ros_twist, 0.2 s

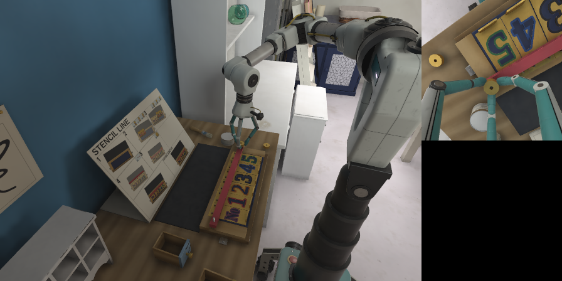R 402 -192 57, 0 0 -100, 83 55 0, 21, tips 0 -17 199, 14 8 199, -15 8 198. Base. Camera 176 634 716, 32 -73 -60, -92 -39 -2

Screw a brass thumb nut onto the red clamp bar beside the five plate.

twist: {linear: {x: 0.000, y: 0.000, z: 0.000}, angular: {x: 0.00, y: 0.00, z: -2.12}}
gripper: {position: 0.006}
thumb: {thumb_x: 0.000, thumb_y: 0.000, thumb_z: 0.000}
index: {index_x: 0.000, index_y: 0.000, index_z: 0.000}
middle: {middle_x: 0.000, middle_y: 0.000, middle_z: 0.000}
cmd_vel: {linear: {x: 0.000, y: 0.000}, angular: {z: 0.00}}
